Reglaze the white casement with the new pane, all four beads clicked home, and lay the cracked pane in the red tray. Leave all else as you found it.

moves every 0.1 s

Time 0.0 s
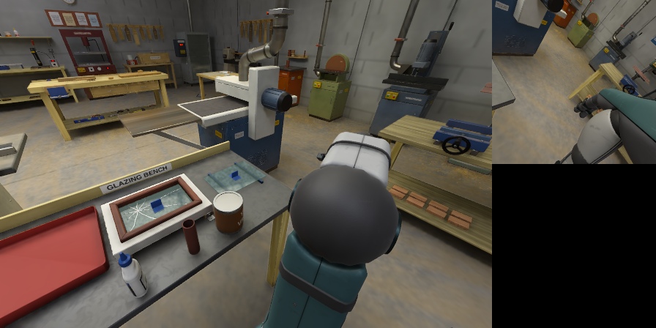C532 R582609390499600500555500583096t515488623i521606624m504606625e523538291 E465533

hold
B500500498
B500500494
B500500488
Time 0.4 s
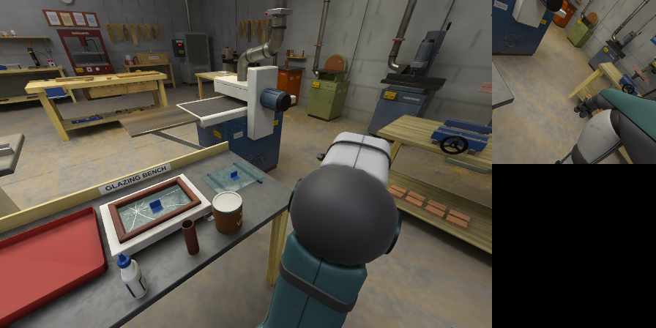C532 R582609390499600500555500583096t515488623i521606624m504606625e523538291 E465533

B500500481
B500500474
R501500500 B500500469
B500500463
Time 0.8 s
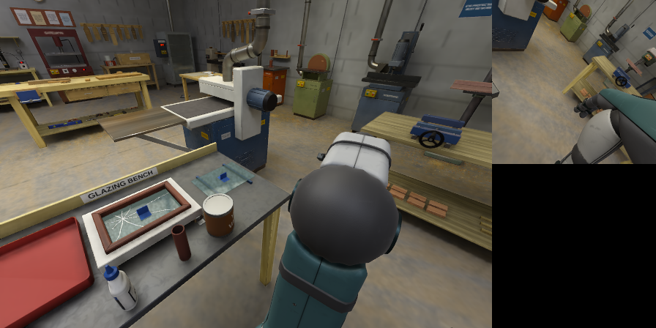C532 R583609390499600500555500583096t515488623i521606624m504606625e523538291 E465533

B500500458
B500500452
B500500447
B500500442
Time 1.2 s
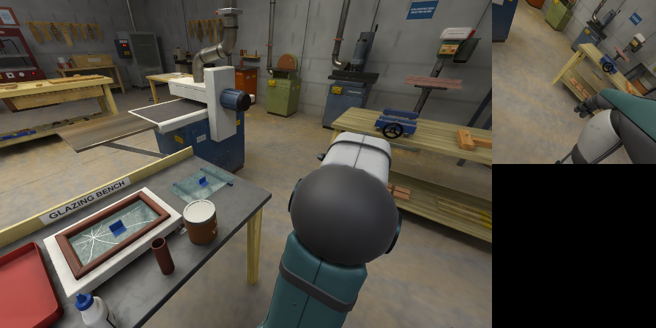C532 R583609390499600500555500583096t515488623i521606624m504606625e523538291 E465533

B500500437
R501500499 B500500433
B500500430
B500500426
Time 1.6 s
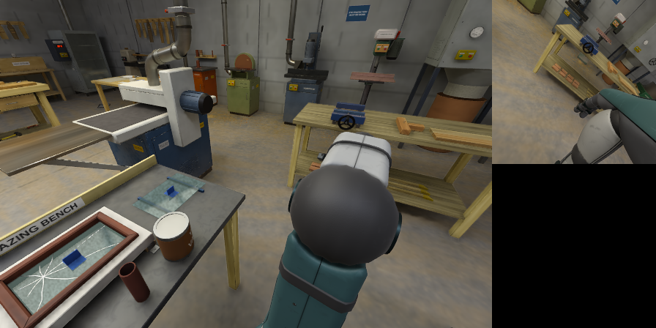C532 R583609390499600500555500583096t515488623i521606624m504606625e523538291 E465533

B500500423
B500500420
B500500418
B500500416
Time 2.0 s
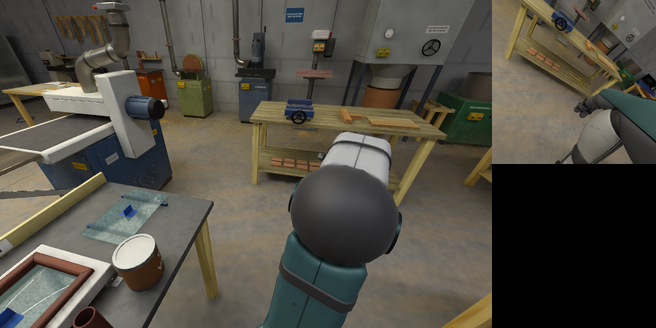C532 R583609390499600500555500583096t515488623i521606624m504606625e522538291 E465533

B500500414
B500500412
B500500412
B500500413
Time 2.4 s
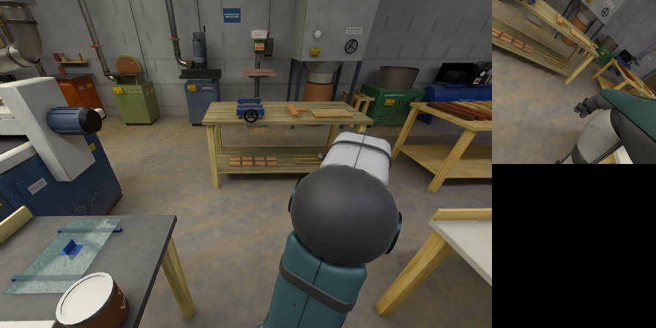C532 R583609390499600500555500583096t515488623i521606624m504606625e522538291 E465533

B500500414
B500500414
B500500414
B500500416
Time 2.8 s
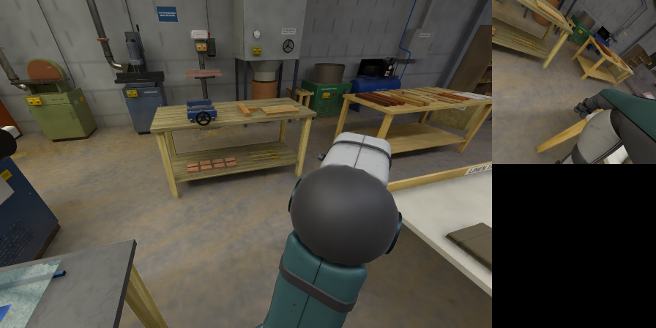C532 R583609390499600500555500583096t515488623i521606624m504606625e522538291 E465533

B500500419
B500500422
B500500424
B500500427
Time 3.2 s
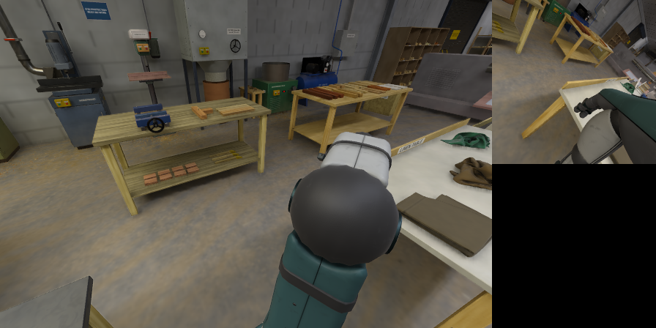C532 R583609390499600500555500583096t515488623i521606624m504606625e523538291 E465533

B500500431
B500500436
R500500500 B500500441
B500500445
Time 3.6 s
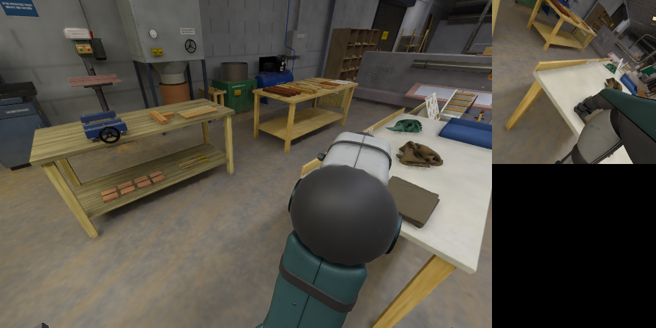C532 R583609390499600500555500583096t515488623i521606624m504606625e523538291 E465533

B500500450
B500500455
R500500500 B500500461
B500500467
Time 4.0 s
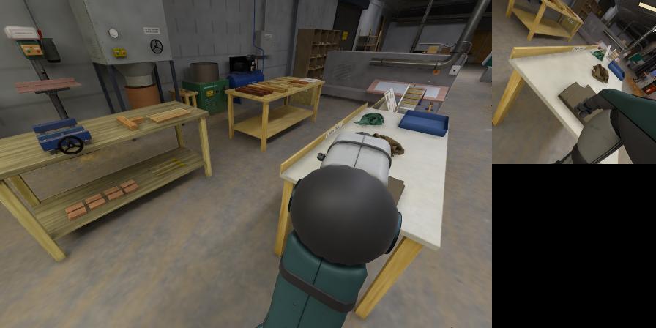C532 R583609390499600500555500583096t515488623i521606624m504606625e523538291 E465533

B500500473
B500500478
R500500500 B500500484
R499500500 B500500491
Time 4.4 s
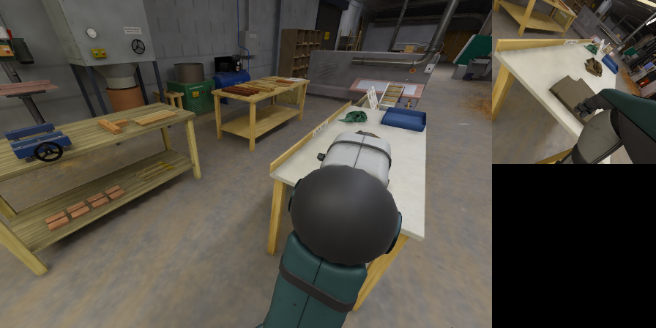C532 R583609390499600500555500583096t515488623i521606624m504606625e523538291 E465533

hold
hold
hold
E509501
E528503
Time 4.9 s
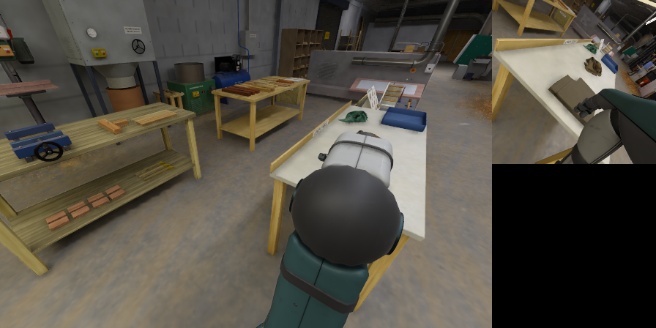C533 R585609388499600500557500582096t515488623i521606624m504606625e524538290 E466533

E557506
E588510
E616513
E640515
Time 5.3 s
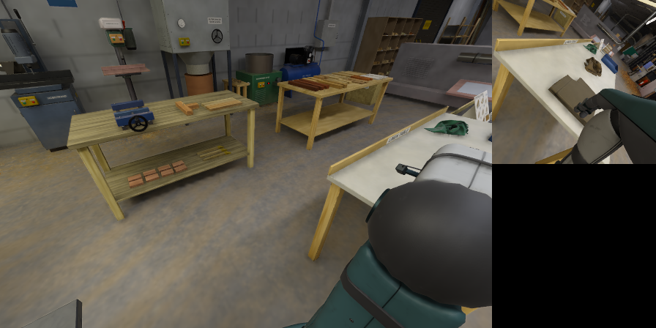C535 R636608347499600501583500556096t515488623i521606624m504606625e543537278 E488535

E656517
E665518
E664518
E656517
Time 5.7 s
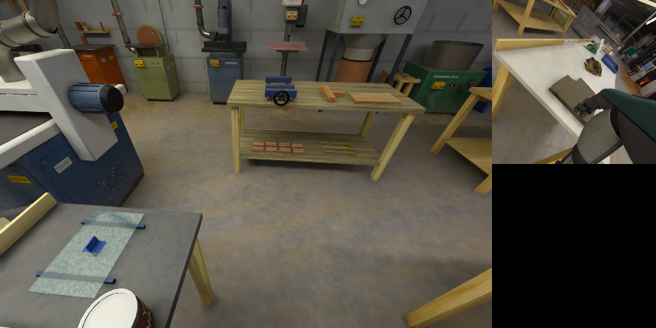C539 R677607234500600501600500491096t515488623i521606624m504606625e562536240 E527540

E640515
E617513
E587510
E554506
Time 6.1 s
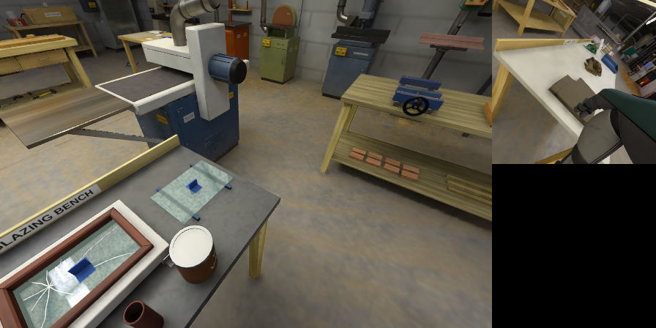C542 R656606151500600501583500445096t515488623i521606624m504606625e557535210 E555543

hold
hold
hold
hold
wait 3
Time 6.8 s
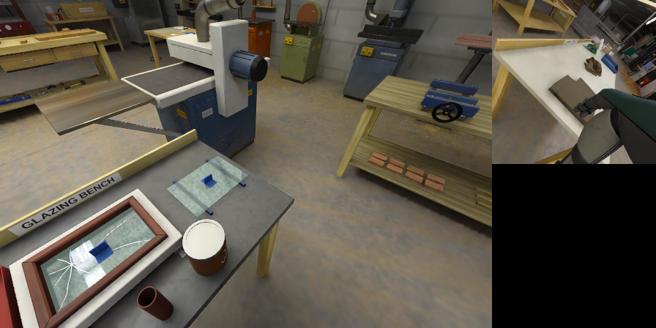C543 R651606141500600501580500440096t515488623i521606624m504606625e556535207 E559543

B497500500
B492500502
B484500505
B476500509
